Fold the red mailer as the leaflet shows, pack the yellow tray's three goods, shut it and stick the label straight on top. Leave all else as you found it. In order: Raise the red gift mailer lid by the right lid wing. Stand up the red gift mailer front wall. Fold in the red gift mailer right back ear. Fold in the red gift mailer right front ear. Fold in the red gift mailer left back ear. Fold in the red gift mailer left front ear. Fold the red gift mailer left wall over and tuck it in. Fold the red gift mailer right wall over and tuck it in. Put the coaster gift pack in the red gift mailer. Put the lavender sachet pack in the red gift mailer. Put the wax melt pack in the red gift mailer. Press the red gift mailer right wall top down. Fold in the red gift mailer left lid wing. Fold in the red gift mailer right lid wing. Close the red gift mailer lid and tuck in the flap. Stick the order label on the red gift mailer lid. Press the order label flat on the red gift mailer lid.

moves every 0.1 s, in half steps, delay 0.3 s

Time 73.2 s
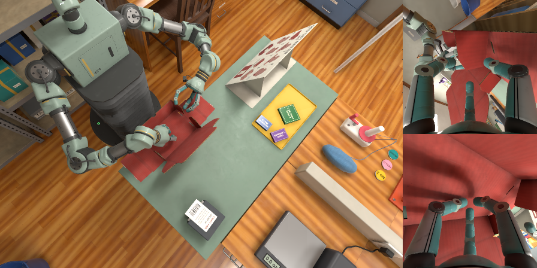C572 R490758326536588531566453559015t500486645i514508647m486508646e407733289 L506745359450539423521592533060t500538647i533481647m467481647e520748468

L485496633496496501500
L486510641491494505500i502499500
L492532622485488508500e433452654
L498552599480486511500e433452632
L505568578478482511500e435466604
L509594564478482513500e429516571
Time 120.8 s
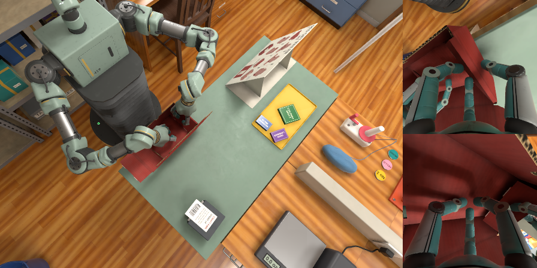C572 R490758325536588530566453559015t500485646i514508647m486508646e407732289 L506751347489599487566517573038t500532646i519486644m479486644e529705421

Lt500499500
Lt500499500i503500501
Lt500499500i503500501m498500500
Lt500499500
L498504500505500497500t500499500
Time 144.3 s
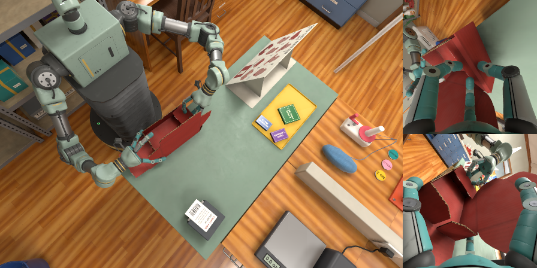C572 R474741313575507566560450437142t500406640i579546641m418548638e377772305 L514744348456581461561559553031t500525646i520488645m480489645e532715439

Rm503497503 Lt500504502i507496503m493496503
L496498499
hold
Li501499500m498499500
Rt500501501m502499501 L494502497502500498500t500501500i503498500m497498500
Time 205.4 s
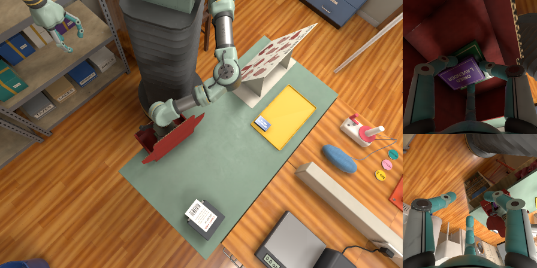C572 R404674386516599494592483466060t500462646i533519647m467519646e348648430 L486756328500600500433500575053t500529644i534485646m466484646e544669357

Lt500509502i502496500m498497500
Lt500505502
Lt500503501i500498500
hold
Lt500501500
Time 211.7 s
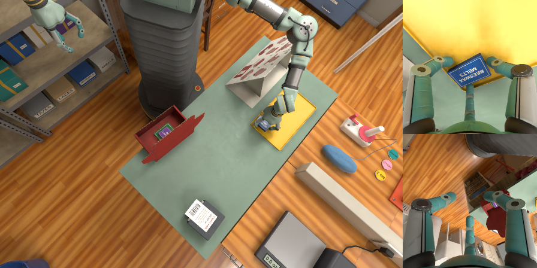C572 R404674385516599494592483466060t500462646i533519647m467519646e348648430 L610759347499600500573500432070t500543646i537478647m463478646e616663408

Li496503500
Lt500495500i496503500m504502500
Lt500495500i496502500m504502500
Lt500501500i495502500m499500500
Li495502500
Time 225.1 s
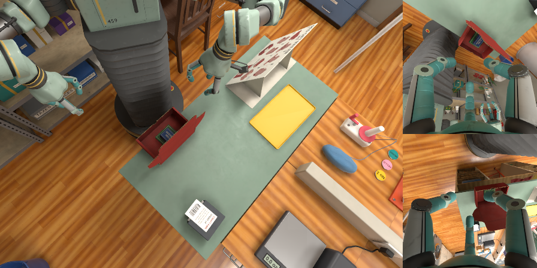C572 R417673326517599503597483520060t500462646i533519647m467519646e345648334 L522664346475597492538502407059t500538647i533481647m468481646e573632405

B506447572
B506444578
B506444579
B506445577
B506450570
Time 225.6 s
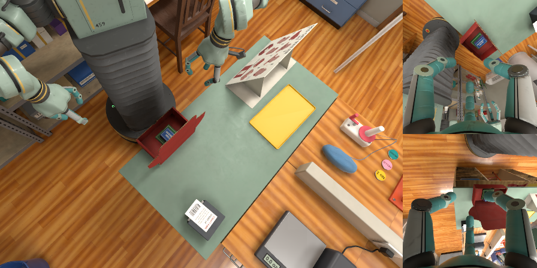C572 R420674314516598507590483540060t500462646i533519647m467519646e351648303 L518663355478597487557502418059t500538647i533481647m468481646e555632426

B505456562
B503464550
B502474536
B501486520
hold
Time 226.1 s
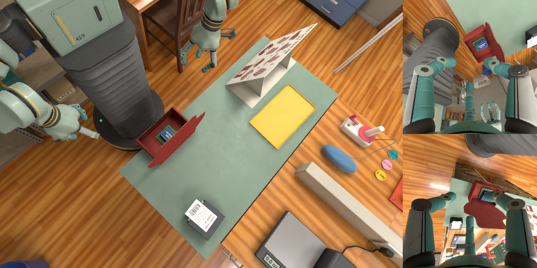C572 R429674301514598511577483561060t500462646i533519647m467519646e364648276 L514663365482597482575502434059t500538647i533481647m468481646e534632442

hold
hold
hold
hold
hold
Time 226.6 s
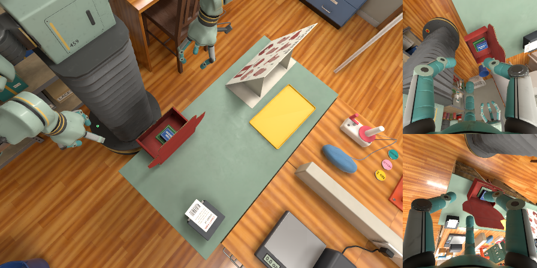C572 R433673300513599511574483565060t500462646i533519647m467519646e366648272 L514664368482597481578502438059t500538647i533481647m468481646e530632445

hold
hold
hold
hold
R499500504 L499500504
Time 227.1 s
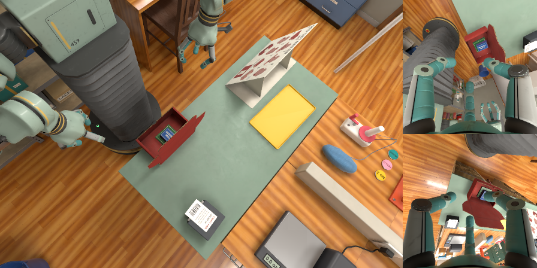C572 R432674299513599511574483565060t500462646i533519647m467519646e366648272 L514663368482597481578502438059t500538647i533481647m468481646e530632444

R498508502e504510501 L498508502e501510496
R498520502e504522501 L498520502e501522496
R498534502e504536501 L498534502e501538494
R498546502e502548500 L498546502e501548496
R498556502e502558500 L498556502e501558496
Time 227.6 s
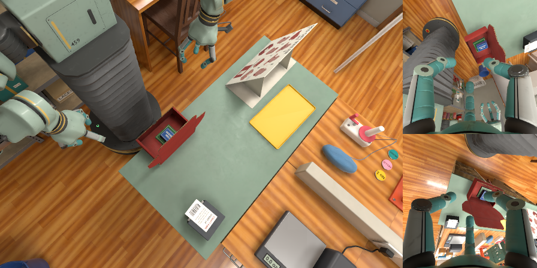C572 R432674300513599511574483565060t500462646i533519647m467519646e366649272 L514664368482597481578502438059t500538647i533481647m468481646e530633445

R498562502e502562500 L498562502e501562496
R498562502e502564500 L498562502e501564496
R498558502e504560501 L498558502e501560496
R498550502e504554501 L498550502e501554496
R500546502e504550501 L498546502e501550496
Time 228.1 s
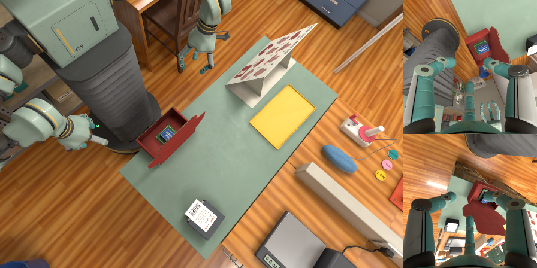C572 R432686300513599511574483565060t500462646i533519647m467519646e366660272 L514675368482597481578502438059t500538647i533481647m468481646e530645445

R500544502e504548501 L498544502e501550496
R500546502e504548501 L498546502e501550496
R498546502e504548501 L498546502e501550496
R498546502e502548500 L500546502e501548496
R498542502e504546501 L498542502e501546496
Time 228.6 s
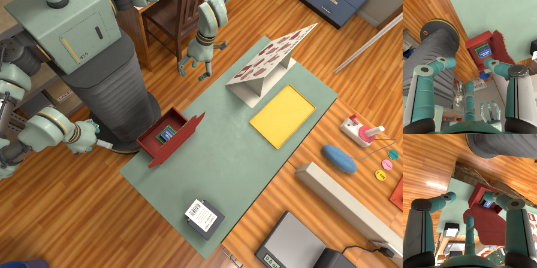C572 R432697299513599511574483565060t500462646i533519647m467519646e366671272 L514686368482597481578502438059t500538647i533481647m468481646e530656445

R497542504e504546501 L498542502e501546496
R497542504e504546501 L498542502e501546496
R499540504e504544501 L498540502e499544496
R500546502e504548501 L500546502e499550496
R500552502e502554500 L500552502e501556496
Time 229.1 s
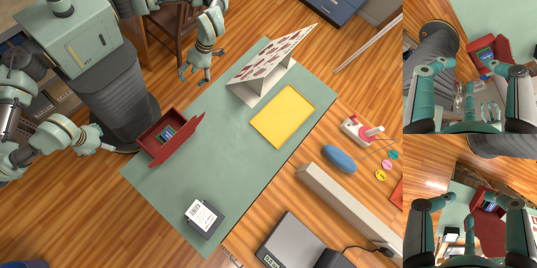C572 R432705299513599511574483565060t500462646i533519647m467519646e366679272 L514695368482597481578502438059t500538647i533481647m468481646e530663445

R498550502e502554500 L498552502e501554496
R498548502e502552500 L498550502e501552496
R498546502e502550500 L498546502e501550496
R498546502e502548500 L497546504e501550496
R498542502e504546501 L498540502e499546496
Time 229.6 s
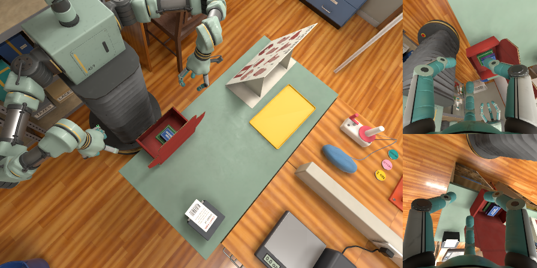C572 R432716300513599511574483565060t500462646i533519647m467519646e366689272 L514705368482597481578502438059t500538647i533481647m468481646e530674444

R498534502e506540501 L498534502e499540496
R500522502e506530501 L498522502e499528494
R500508502
hold
hold
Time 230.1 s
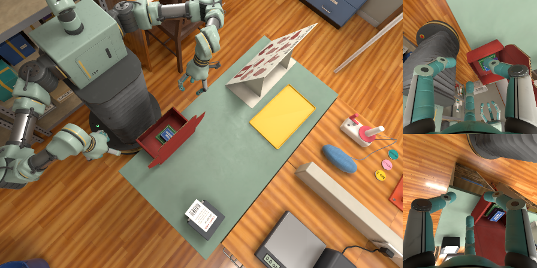C572 R432725300513599511574483565060t500462646i533519647m467519646e366700272 L514715368482597481578502438059t500538647i533481647m468481646e530684444

hold
hold
R546516503514494486500t500502500i498499500m502499500 L503464490484502514500t500497500i497501500m502501500
R594532504529490470500t500506499i492495498m507496499 L508432475466504527500t500488500i490506500m510505500
R635546503542484458500t500502500i498499500m502499500 L513406449452506540500t500488500i490506500m510506500
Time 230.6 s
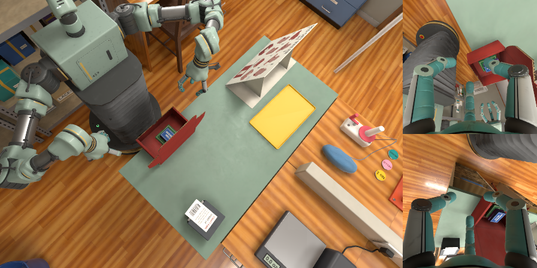C572 R432726300513599511574483565060t500462646i533519647m467519646e366700272 L514716368482597481578502438059t500538647i533481647m468481646e530685444

R645552503545484454500t500508498i490494497m509495497 L519408426450506541500t500489500i490506500m510506500
R626568508538486459500t500498501i502502501m498501501 L520418402452506538500t500492498i490505497m509505497
R599582512529492468500i503502501 L520430388457504534500t500498500i498501500m502501500
R559578513 L522440378459504530500t500493498i491505497m508505497
R527560508 L521448382464502527500t500485493i482511490m518511491
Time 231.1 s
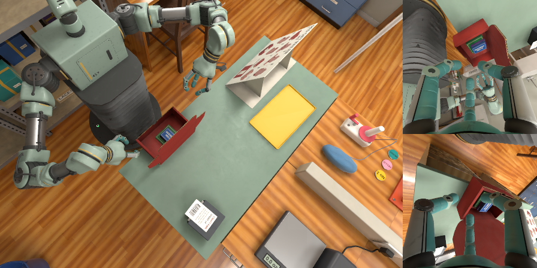C572 R456734301533587537560451563045t500469646i526515645m473515645e376718273 L516700357461581457575502434031t500523646i520488646m480488646e531688442

R508544503501500496500 L514466415475500519500t500498499i497502499m502502499
R500534502 L507482454486500510500t500508503i508495504m493496504
R498524502m500499500
hold
Ri500495500m500496500 Lm497498501
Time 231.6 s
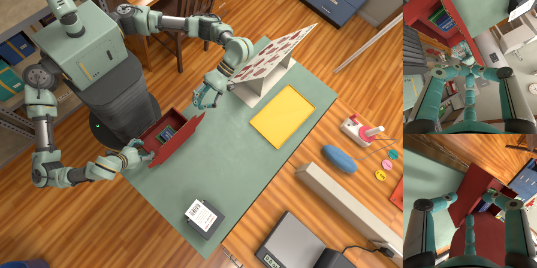C572 R464746302540581543554441560057t500465647i531521647m470520647e377729276 L520690335447562442574500433015t500518644i513493643m487493643e530690426

Rm500494500 L500500500
R500514502i500494500
Ri500493500m500493500
Ri500492500m500492500
Ri500491501m500491500
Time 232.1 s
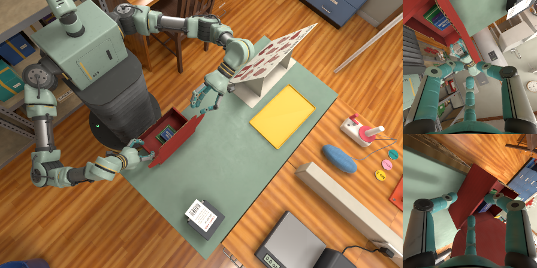C572 R464747302541580544554440560058t500464647i530523646m469522646e377730276 L520690335447562442574500433030t500523647i520488647m480489647e530691425

Ri500491501m500491500 L498498500
Ri500490500m500490500
Ri501489500
Ri501489500m500490500
Ri501489500m500490500
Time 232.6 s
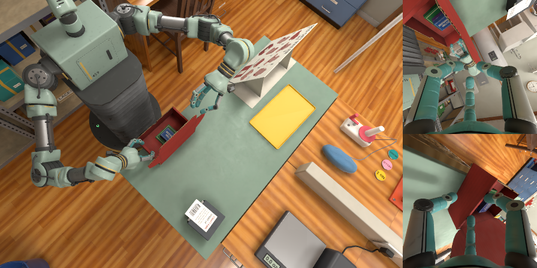C572 R464747303541580544553440560057t500464647i530521647m469520646e377730276 L520690335447562442574500433030t500523647i520488647m480489647e530691425

Ri501488500
Rm500490500
Ri501488500 L490508488t500497499i497502499m504502499
Rm500490500 L476524472t500487495i484509492m516509492
Ri501488500 L462540456500502500500t500497499i496503498m504502498
L453546449t500488495i485509492m515508492
L458540454t500503503i504498504m496497504
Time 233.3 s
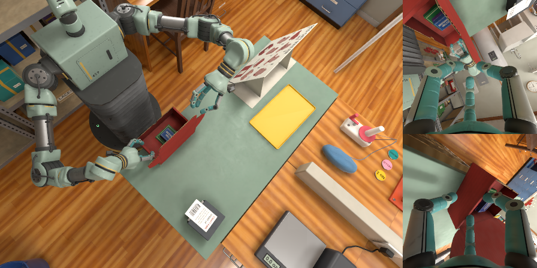C572 R464746303541580544553440560056t500464647i530519647m469518647e377730276 L519690335447562442574500433029t500523646i519489646m480489646e530691425

Ri502488499 Lt500506503i503498505m497498505
L488510486i509495505m496498505
Ri501487499 Lm501501502
Rm500490499 Lm504503500
Lt500501500m504503500
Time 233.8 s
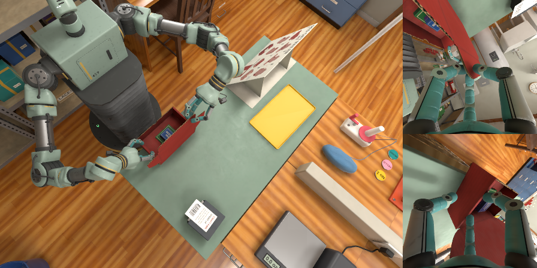C572 R464746303541580544553440560055t500464647i531519647m469518647e377730276 L512699326446562442573500432012t500517646i511494645m489493645e529696420

Lm505503500
Lm505503500
Lm505503500
Ri502487499 Lt500487495i485509492m514508490
Lt500497500i497502500m502501499
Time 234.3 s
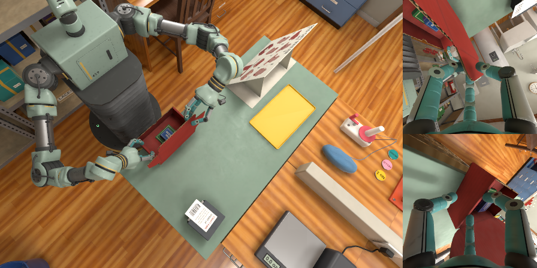C572 R464746303541580544553440560055t500464647i531518647m469518647e377730276 L512699326446561442573500432017t500521647i516491647m492495647e529697420

Lt500497501i498501501
Lt500504502i499500502m496497503
Li497502501
Rm499491500 Li496502500
Li495503500
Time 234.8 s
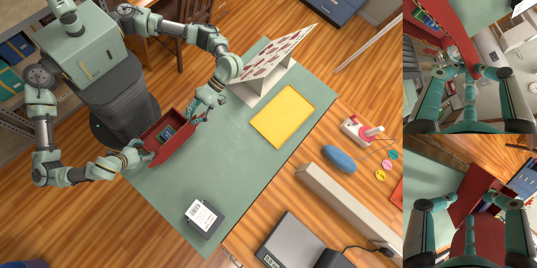C572 R464746303541580544553440560055t500464647i531518646m470517646e377730276 L512699326446561442573500432006t500517646i512493646m498499645e529697420

Li495503500
Li495503500
Ri502487500 Lt500488495i487507491m514507491
Lt500477488i474515478m527515478
Lt500496500i497501499m502499500
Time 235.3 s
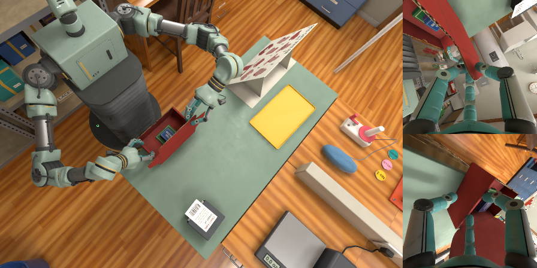C572 R464746303541580544553440560055t500464647i531518646m469517647e377730276 L512699326446561442573500432007t500520647i508496648m494497647e529697420

Ri502486499m499491499 Lt500494497i485506492m513505492
Lt500483490i473513479m526513479
Lt500473482i463519463m535519464
Rm499492500 Lt500475483
Lt500474483i464518464m535518465
R496518499497500504500 L500498498t500475483
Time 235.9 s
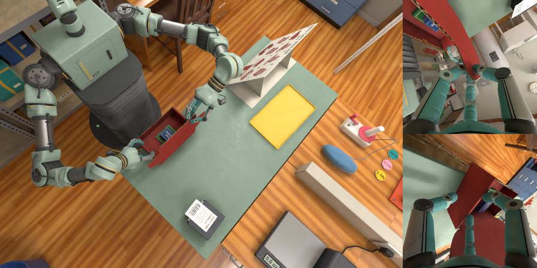C572 R464746303541580544553440560055t500464647i531518647m469518646e377730276 L512699326446561442573500432000t500513644i505500646m496500646e529697420

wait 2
L500498498
L498498502493500493500
L491500507481500479500
L486500512468500467500
Rm499492500 L484502516461500460500
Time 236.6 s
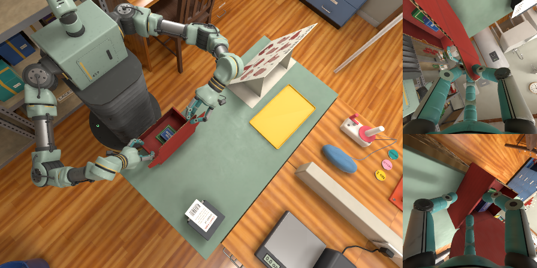C572 R464746303541580544553440560055t500464647i531518647m469517646e377730276 L512699326446561442573499432000t500512644i505500646m496500646e529696419

L484502516459500460500
L484502514460500458500
L482502516460498458500
L480504515460498458500
Rm499493500 L479508517460498458500m536518464
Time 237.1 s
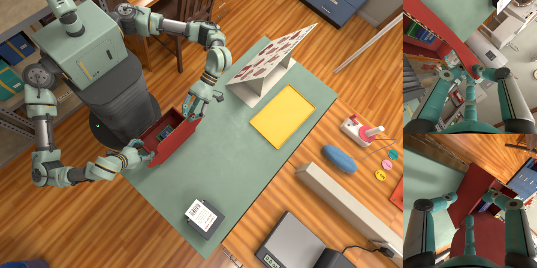C572 R464746303541580544553440560055t500464647i531518647m469518647e377730276 L510700328462557428568465436000t500513645i504498646m495500646e531703430

L479510517460500458500
L481514518460500458500
L482518516460500458500t500473482
Ri503486499 L484522512460498458500
L484526510459498460500t500472481
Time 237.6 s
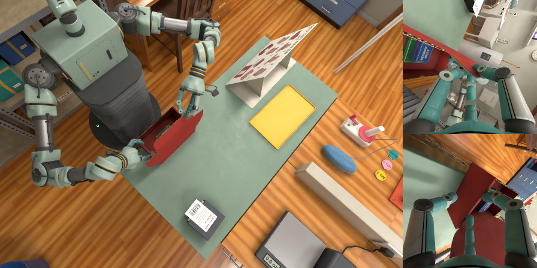C572 R464746303541580544553440560055t500464647i531518647m469518647e377730276 L507701331477544413552430451000t500514645i503497646m494501646e532711441

L485530508459498460500i468520466
L487536506461500460500
L489540505462500458500
L494542501461498460500
L496544497461498460500
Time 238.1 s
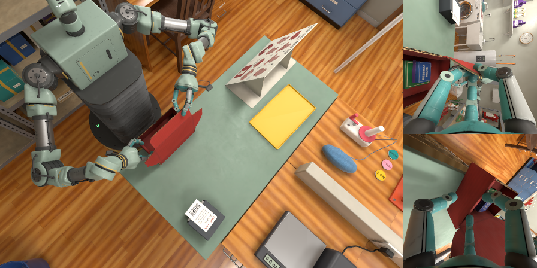C572 R464746303541580544553440560055t500464647i530518646m469517647e377730276 L504704334487525404530409472001t500517646i501498645m493503646e531719448

L499544496463498460500
L501542494463498460500
L501540492461498460500e459598506
Rm500494500 L506540489461498462500e456598500
L510540485463500462500e458586496
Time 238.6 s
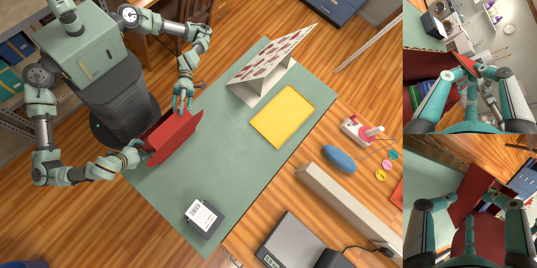C572 R464746303541580544553440560055t500464647i531518646m469517647e377730276 L503709334491501400501400499001t500516646i502500645m494503646e526734455

L512534484472500470500
L510524487482498481500
hold
Rm499494500 L503510494t500472482
L500500498508500511500t500485492i481510485m521509485
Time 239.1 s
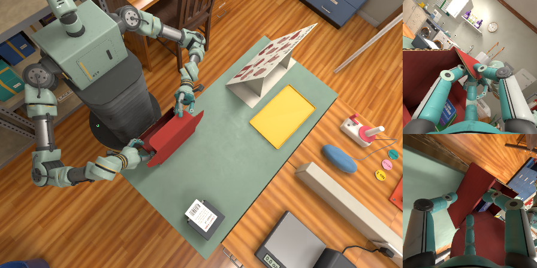C572 R464746303541580544553440560055t500464647i531518646m469518647e378731276 L505715333488478403473407525000t500515645i503500645m495502646e519751455

L493490503521500525500t500501500i499500500m501500500
Ri503486499 L489480506535502537500t500502500i501500500m499499500
L489474506542500544500t500502500i501499500m498498500
L492470503544500547500t500498499i499500499m500499499
L494472501544500547500t500499499i500500499m499498500e536436473
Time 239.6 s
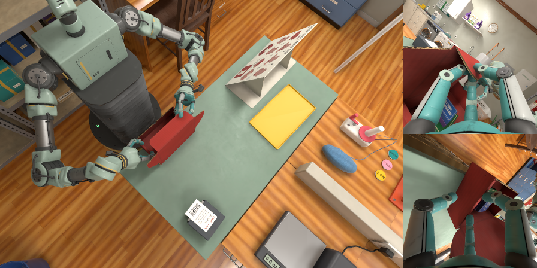C572 R464746303541580544553440559055t500464647i531518646m469518646e377731276 L504714333490483402481404518005t500519646i505499646m493503646e518752455

L496470499544500547500t500510500i514491500m487489500
L498472500544502547500t500518500i518489500m483487500
L498476500537500538500t500518500i516490501m486488501
L498484500525500524500t500509500i509494501m492492501
Lt500499500
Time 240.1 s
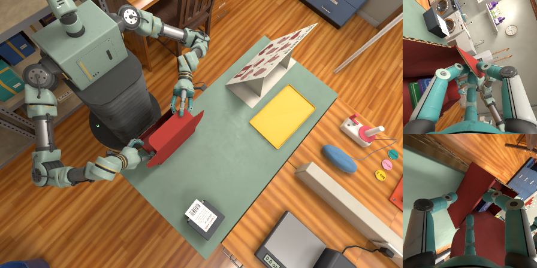C572 R464746303541580544553440559055t500464647i531518646m470518646e377731276 L503710334491508401511401491019t500525646i512495646m486497646e524743451

L498496500t500493501m499498500
Rm498494500 Lt500492501i501499500
Ri502487500 Lt500493500
Lt500494500
Lt500495499
